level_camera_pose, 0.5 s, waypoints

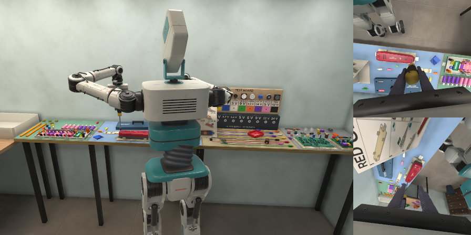R -105 470 1466, -66 73 -16, 24 0 -97, 44. L -379 486 1435, -1 100 0, -97 -1 -22, 35. Base. Camera 712, 1 35 94, 100 -2 0
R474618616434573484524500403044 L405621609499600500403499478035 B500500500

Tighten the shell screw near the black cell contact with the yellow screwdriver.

R474617616434573484524500403044 L404620608499600500441500419001
